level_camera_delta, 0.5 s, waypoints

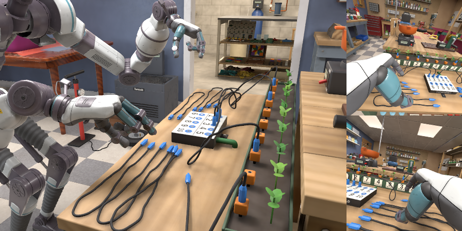R -93 315 670, 63 75 17, 74 -53 -41, 51, tips 22 9 154, 21 106 155, 9 55 93. L 61 211 1205, -7 77 -64, -99 0 11, 50, tips 21 -10 153, 22 -106 155, 9 -54 92. Base. Camera 409, 0 37 93, 100 0 0

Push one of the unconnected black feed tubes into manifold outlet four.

R471499451547545518499t500500500m500500499 L500500500500500500499t500500500i500500500m500500500
